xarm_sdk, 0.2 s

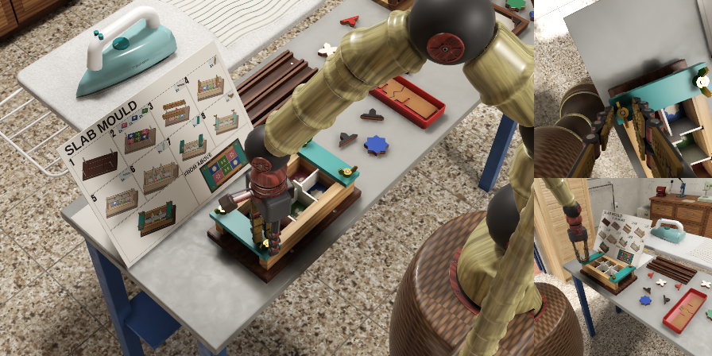R 425 200 944, 0 0 -100, 94 -34 0, 30. Base. Camera -156 816 2207, 43 -45 -78, -73 -69 0
arm.set_servo_cartesian([424.9, 200.4, 944.0, -179.8, -0.2, 70.3])
arm.set_gripper_position(194)
base.move(0.0, 0.0, 0.0)

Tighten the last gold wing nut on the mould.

arm.set_servo_cartesian([424.9, 200.2, 960.9, -179.7, -0.1, 72.1])
base.move(0.0, 0.1, 0.0)
